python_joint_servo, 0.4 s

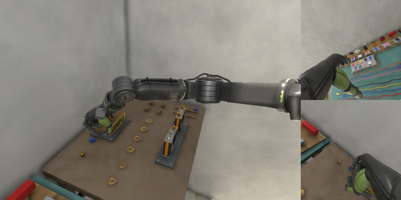R joints 62 42 -56 76 44 -69 40, 640 -309 106, -1 1 -100, 98 -19 -1, 14, tips 17 26 106, 18 67 108, 7 44 74, -10 40 66, -21 39 59. L joints 86 54 -43 98 68 -104 31, 512 320 382, 0 0 -100, -100 0 0, 96, tips 15 12 123, 21 -106 124, 4 -106 125, -13 -107 122, -28 -104 102. Torso joints 438. Base. Camera 401 137 547, 11 -85 -52, -99 -14 3
right.servo_j([1.087, 0.728, -0.984, 1.323, 0.768, -1.207, 0.702])
right.gripper.move(0.014)
right.move_thumb(0.017, 0.026, 0.106)
right.move_index(0.018, 0.067, 0.108)
right.move_middle(0.007, 0.044, 0.074)
right.move_ring(-0.010, 0.040, 0.066)
right.move_little(-0.021, 0.039, 0.059)
left.servo_j([1.496, 0.943, -0.749, 1.704, 1.191, -1.808, 0.546])
left.gripper.move(0.096)
left.move_thumb(0.015, 0.012, 0.123)
left.move_index(0.021, -0.106, 0.124)
left.move_middle(0.004, -0.106, 0.125)
left.move_ring(-0.013, -0.107, 0.122)
left.move_little(-0.028, -0.104, 0.102)
torso.move(0.438)
base.move(0.000, 0.000, 0.000)

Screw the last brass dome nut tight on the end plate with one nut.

right.servo_j([1.137, 0.449, -1.008, 0.817, 0.694, -0.992, 0.606])
right.move_thumb(0.016, 0.026, 0.106)
right.move_index(0.018, 0.068, 0.108)
left.servo_j([1.496, 0.944, -0.748, 1.706, 1.193, -1.809, 0.547])
